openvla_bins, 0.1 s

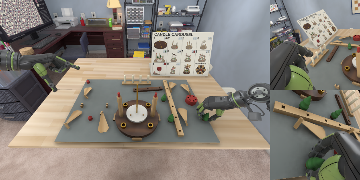R 338 131 555, 1 75 66, -86 -33 38, 21, tips 15 28 125, 24 64 126, 6 65 126, -10 41 58, -21 40 53. L -268 -49 452, 56 63 54, -59 76 -27, 72, tips 15 13 123, 15 -104 124, 7 -44 74, -10 -40 66, -22 -40 59. Base. Head 0 42. Camera 501, 0 -74 -67

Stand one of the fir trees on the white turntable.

128 123 124 128 128 128 17 128 128 128 128 128 128 128 128 128 128 128 128 128 129 127 128 128 128 128 128 128 192 128 128 128 128 128 128 128 128 128 128 128 128 128 128 128 128 128 128 128 128
